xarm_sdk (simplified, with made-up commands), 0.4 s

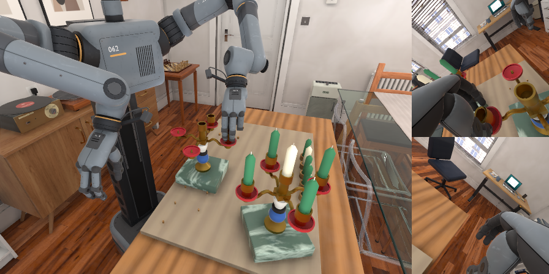R 417 -302 178, 0 0 -100, 37 -93 0, 49, tips 16 14 123, 27 80 125, 6 80 124, -13 40 67. L 527 41 217, 2 0 -100, -57 82 -1, 33, tips 17 -22 124, 26 -71 125, 6 -72 125, -13 -40 66. Base. Camera 869 -441 567, -57 63 -53, 75 67 -1
right.set_servo_cartesian([416.5, -301.9, 178.5, -179.7, 0.2, 21.6])
right.set_gripper_position(437)
right.move_thumb(16.4, 13.8, 123.2)
right.move_index(26.5, 79.7, 124.7)
right.move_middle(5.6, 79.6, 124.5)
right.move_ring(-13.1, 40.3, 66.9)
left.set_servo_cartesian([526.6, 41.4, 216.8, -179.5, 0.7, -145.0])
left.set_gripper_position(292)
left.move_thumb(17.2, -22.0, 123.7)
left.move_index(25.7, -71.3, 124.8)
left.move_middle(5.6, -71.6, 124.5)
left.move_ring(-13.1, -40.1, 66.3)
base.move(0.0, 0.0, 0.0)

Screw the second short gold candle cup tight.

right.set_servo_cartesian([417.1, -300.2, 178.8, -179.8, 0.2, 21.7])
right.set_gripper_position(438)
right.move_thumb(16.5, 13.9, 123.3)
right.move_middle(5.6, 79.5, 124.5)
right.move_ring(-13.3, 40.3, 67.0)
left.set_servo_cartesian([527.0, 42.7, 216.0, -179.4, 0.7, -145.7])
left.set_gripper_position(253)
left.move_thumb(17.1, -26.0, 123.6)
left.move_index(25.7, -67.4, 124.8)
left.move_middle(5.6, -68.6, 124.5)
left.move_ring(-13.4, -40.0, 65.5)
